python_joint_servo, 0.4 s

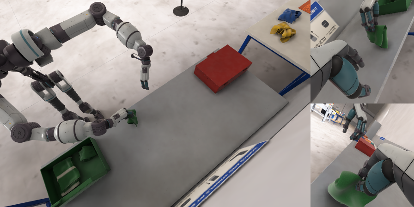R joints 89 -9 -82 56 110 -36 -51, 679 482 958, -2 43 -90, -3 90 43, 6, tips 23 37 154, 31 63 155, 6 63 156. L joints 83 96 -76 86 126 -53 -59, 540 723 1005, 0 0 -100, -83 56 0, 55, tips 21 -20 153, 30 -96 154, 6 -96 154. Torso joints 499. Base. Camera 1156 489 1988, -39 18 -90, 55 83 -7
right.servo_j([1.556, -0.163, -1.433, 0.978, 1.919, -0.637, -0.886])
right.gripper.move(0.006)
right.move_thumb(0.023, 0.037, 0.154)
right.move_index(0.031, 0.063, 0.155)
right.move_middle(0.006, 0.063, 0.156)
left.servo_j([1.443, 1.683, -1.323, 1.497, 2.199, -0.930, -1.023])
left.gripper.move(0.055)
left.move_thumb(0.021, -0.020, 0.153)
left.move_index(0.030, -0.096, 0.154)
left.move_middle(0.006, -0.096, 0.154)
torso.move(0.499)
base.move(0.000, 0.000, 0.000)

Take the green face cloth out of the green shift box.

right.servo_j([1.534, -0.095, -1.442, 1.040, 1.934, -0.629, -0.909])
right.gripper.move(0.001)
right.move_thumb(0.025, 0.075, 0.140)
right.move_index(0.029, 0.040, 0.144)
right.move_middle(0.007, 0.051, 0.149)
left.servo_j([1.443, 1.684, -1.322, 1.498, 2.198, -0.931, -1.022])
left.gripper.move(0.056)
left.move_thumb(0.021, -0.020, 0.154)
